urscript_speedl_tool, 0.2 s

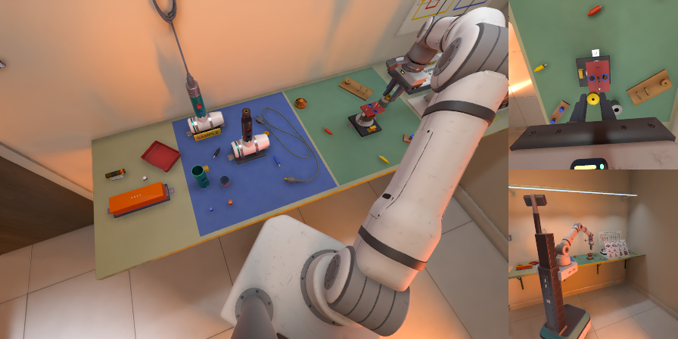R 497 579 599, -1 100 -1, -34 0 94, 23. Base. Head 28 63. Camera 739, 0 89 45, 100 0 0

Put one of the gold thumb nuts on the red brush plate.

speedl(in_tool([-0.019, 0.046, 0.093, 0.03, -0.01, -0.63]), a=5)
rq_move(255)
set_base([0.000, 0.000, 0.00])
set_head([0.00, 0.00])
